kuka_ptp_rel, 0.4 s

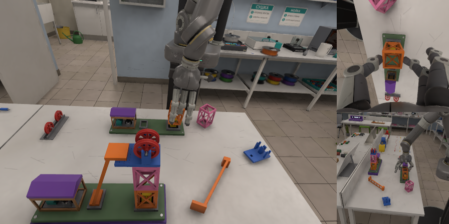R joints -48 27 -39 128 7 42 -32, 449 65 142, -5 -12 -99, 94 32 -8, 51, tips 0 -39 176, 30 95 176, 0 36 178, -30 95 176. Torso joints 786. Camera 1021 162 521, -79 -19 -59, -29 95 8

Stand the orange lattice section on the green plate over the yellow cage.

PTP_REL {A1 1.18, A2 1.96, A3 1.54, A4 0.11, A5 2.15, A6 -2.48, A7 -0.17}
GRIP(36.0)
